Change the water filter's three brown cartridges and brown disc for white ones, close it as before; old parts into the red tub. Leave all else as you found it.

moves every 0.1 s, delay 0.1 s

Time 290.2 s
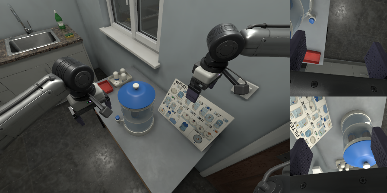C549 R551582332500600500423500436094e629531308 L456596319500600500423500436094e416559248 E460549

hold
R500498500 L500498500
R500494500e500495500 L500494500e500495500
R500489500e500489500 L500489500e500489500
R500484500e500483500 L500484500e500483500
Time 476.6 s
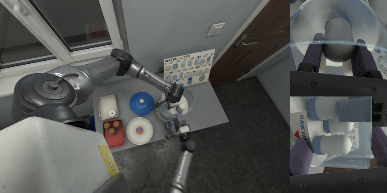C569 R550698292477517596496402517094e523657183 L540700314500600500488500599046e469625343 E560569

L499500499499560500500
L499500499499561500500
L499500499500561500500
L499500499500560500500e511486505
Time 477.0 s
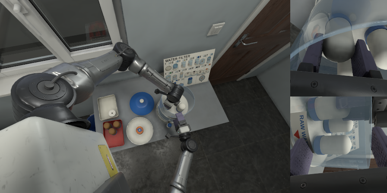C569 R550698292477517596496402517094e523657183 L540700314500600500570500571046e473619346 E560569

L499500499500560500500
L499500499500561500500
L499500499500561501500
L499500499500561501500
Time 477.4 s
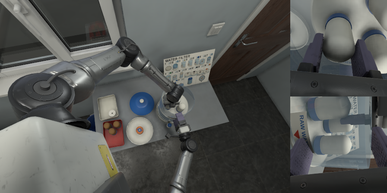C569 R550698292477517596496402517094e523657183 L540701314500600500599500490046e477613348 E560569

L499500499500560500500e512486503
L499500499500560500500
L499500499500561500500
L499500499500561500500
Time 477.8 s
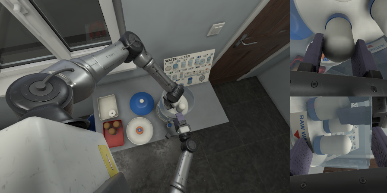C569 R550698292477517596496402517094e523657183 L540700314500600500554500416046e482608349 E560569

L499500499500561500500
L500500499500561500500
L500500499500557500500e513487499
L499500499500535500500
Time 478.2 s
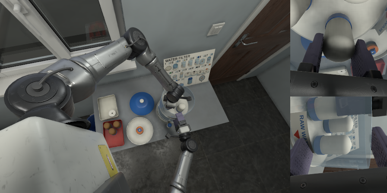C569 R550698292477517596496402517094e523657183 L540700314500600500468500405046e486603349 E560569

L499500499500513500500
hold
hold
L500500499500499500510
hold
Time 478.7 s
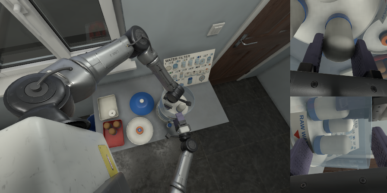C569 R550698292477517596496402517094e523657183 L540701314500600500448500414046e488601349 E560569

hold
hold
L499500500
hold
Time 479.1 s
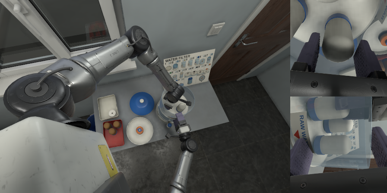C569 R550698292477517596496402517094e523657183 L540700314500600500449500414056e489601349 E560569

L499500500500496500500
L500500500500475500500
L500501499500453500500
L499501499500442500500
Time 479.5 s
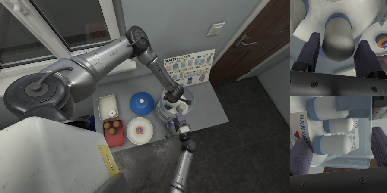C569 R550698292477517596496402517094e523657183 L540700314500600500463500407056e487602349 E560569

L499501500500439500500
L499500500500439500500e491510499
L500500499500440500500
L500500500500440500500
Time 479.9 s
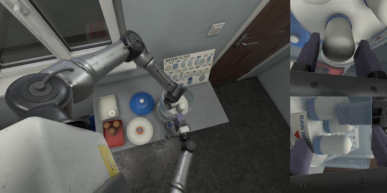C569 R550698292477517596496402517094e523657183 L540701314500600500547500412056e483607349 E560569

L499501500500439500500
L499500500500439500500
L499501499500440500500e492511497
L500501499500440500500
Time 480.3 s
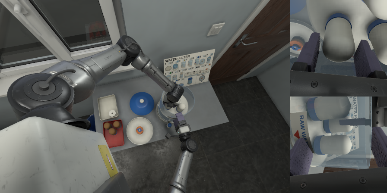C569 R550698292477517596496402517094e523657183 L540701315500600500598500483056e478613348 E560569

L500500499500440500500
L499500499500440500500
L499500499500439500500
L500501499500439500500e492512495
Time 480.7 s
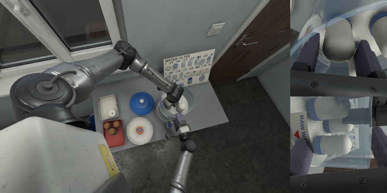C569 R550698292477517596496402517094e523657183 L540701314500600500575500566056e474618346 E560569

L500501499500439500500
L500500500500440500500
L499500500500440500500
L499501499500440500500
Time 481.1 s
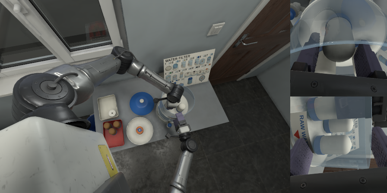C569 R550698292477517596496402517094e523657183 L540700314500600500495500600056e470624343 E560569

L499501499500439500500e492513491
L500500500500439500500
L500500500500440500500
L499501499500440500500
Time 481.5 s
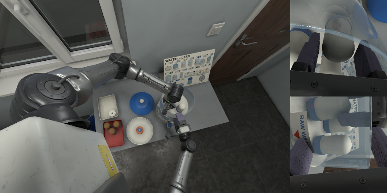C569 R550698292477517596496402517094e523657183 L540700315500600500418500558056e466630339 E560569

L499501499500440500500e492514488
L500500500500440500500
L500500499501440500500
L500501498500439500500e493516483
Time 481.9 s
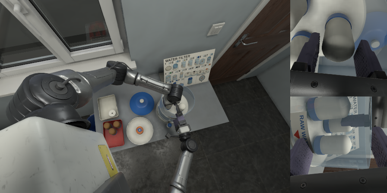C569 R550698292477517596496402517094e523657183 L540700315500600500404500473056e463636334 E560569

L499501499500443500479
L499500500500465500500
L499500499500488500500
L500500500501498500500
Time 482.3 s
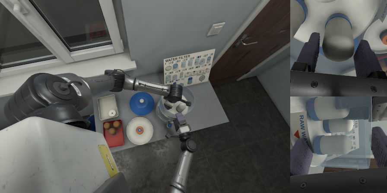C569 R550698292477517596496402517094e523657183 L540700314500600499449499414056e460642327 E560569

hold
hold
L500500499500505500500
L500500499500526500500
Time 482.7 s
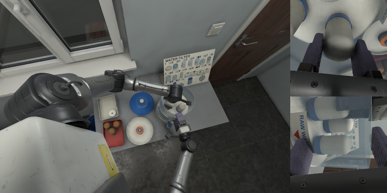C569 R550698292477517596496402517094e523657183 L540700314500600500450500413046e460642327 E560569

L500500499500547500500e505486517
L500500499500558500500
L500500499500561500500
L500500499500561500500
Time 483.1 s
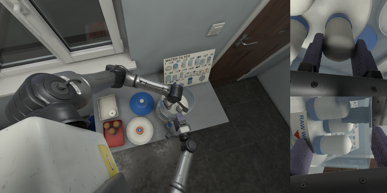C569 R550698292477517596496402517094e523657183 L540700314500600500411500455046e462637332 E560569

L500500499500560500500e509483515
L499500499500560500500
L499500499500560500500
L499500499500561500500
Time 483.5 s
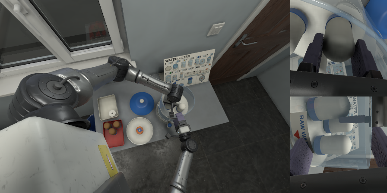C569 R550698292477517596496402517094e523657183 L540701314500600500409500542046e466631339 E560569

L499500499500561500500e510484511
L499500499500560500500
L499500499500561500500
L499500499500561500500
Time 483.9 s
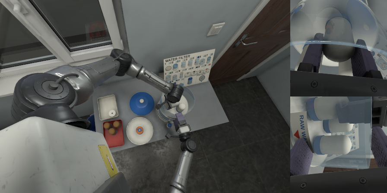C569 R550698292477517596496402517094e523657183 L540701314500600500476500597046e469625343 E560569

L499500499500560500500
L499500499500560500500e511485507
L499500500500561500500
L499500500500561500500
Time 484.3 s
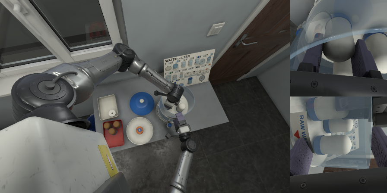C569 R550698292477517596496402517094e523657183 L540701314500600500561500579046e473619346 E560569

L499500500500560500500
L499500500500560500500
L499500500500561500500e512486503
L500500500500560500500
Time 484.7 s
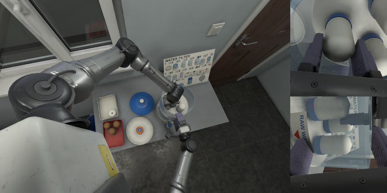C569 R550698292477517596496402517094e523657183 L540701314500600500600500501046e477614348 E560569

L500501500500560500500
L500501500500561500500
L500501500500561500500e512486502
L500502500500560499500
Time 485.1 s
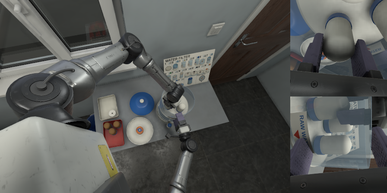C569 R550698292477517596496402517094e523657183 L540701314500600500563500422046e482608348 E560569

L500502499500561499500
L500502499500561500500
L500502499500557500500
L500502499500535500500
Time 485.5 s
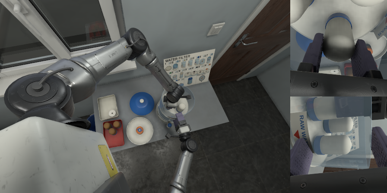C569 R550698292477517596496402517094e523657183 L540701314500600500478500402046e487603349 E560569

L500502499500514500500
hold
hold
L499502499500502500514
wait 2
